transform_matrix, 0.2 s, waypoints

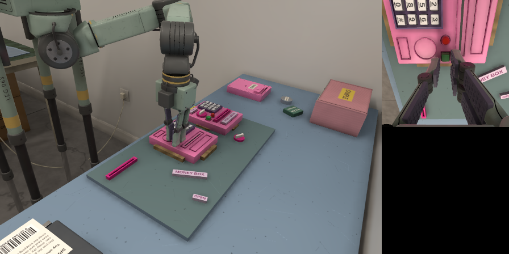R 671 0 66, 1 0 -100, 100 -1 1, 16. Base. Camera 1010 -476 451, -45 73 -52, 83 55 6
matrix: 0.010 1.000 0.010 0.671 1.000 -0.010 -0.002 0.000 -0.002 0.010 -1.000 0.066; gripper: 0.016
base: 0.000 0.000 0.000

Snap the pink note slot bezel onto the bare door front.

matrix: 0.010 1.000 0.010 0.660 1.000 -0.010 -0.002 -0.023 -0.002 0.010 -1.000 0.078; gripper: 0.019
